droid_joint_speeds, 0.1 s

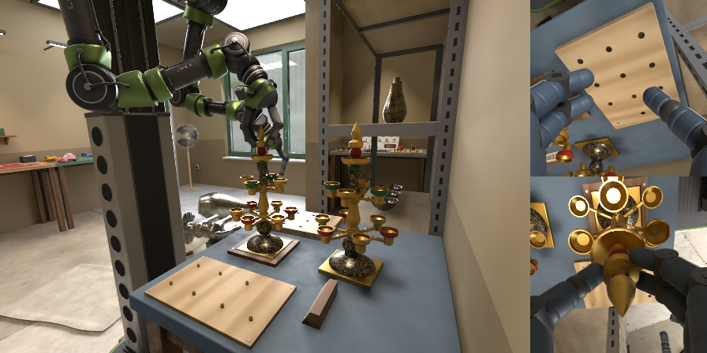R joints -42 -2 113 -26 -82 -140, 401 3 296, -1 0 -100, -100 2 1, 20, tips 0 -19 144, 12 17 145, -12 19 146. L joints -2 -33 114 -36 -57 -100, 305 241 168, 18 -10 -98, 51 86 0, 40, tips 0 29 145, 12 -28 147, -12 -28 146. Torso joints 829. Base. Camera 748 -556 333, -51 84 -19, 86 51 -3

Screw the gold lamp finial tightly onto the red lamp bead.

[0.11, -0.20, 0.24, 0.46, 0.69, -1.03, 0.96, 0.000, -0.019, 0.011, 0.000, 0.013, 0.004, 0.000, 0.018, 0.010, 0.00, 0.00, 0.00, 0.00, 0.00, 0.00, 0.68, 0.000, 0.000, 0.000, 0.000, 0.000, 0.000, 0.000, 0.000, 0.000, 0.000, 0.000, 0.000, 0.00]
